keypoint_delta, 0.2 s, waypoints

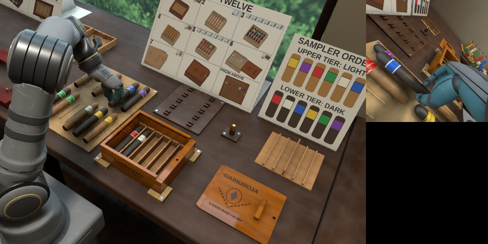R -147 614 684, 3 100 2, 85 -2 -53, 8, tips 13 25 104, 13 54 105, 6 37 54. Base. Camera 656, 6 71 71, 100 -8 0

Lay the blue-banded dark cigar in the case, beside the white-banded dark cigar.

R500495501507500495494501503t501510497i501491497m500501498
